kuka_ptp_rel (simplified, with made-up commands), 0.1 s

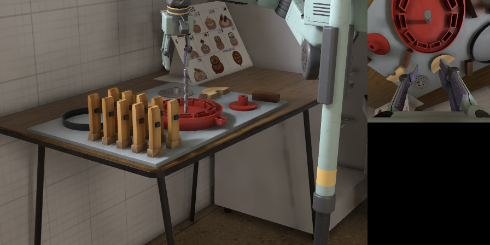R joints 43 105 -74 107 -81 101 -88, 702 88 171, 15 -7 -99, 43 90 0, 49. Torso joints 570. Camera -679 1269 554, 72 -63 -30, -66 -75 -1

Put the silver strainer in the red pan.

PTP_REL {A1 0.41, A2 -0.41, A3 -1.57, A4 -1.99, A5 -1.99, A6 -0.77, A7 -0.68}
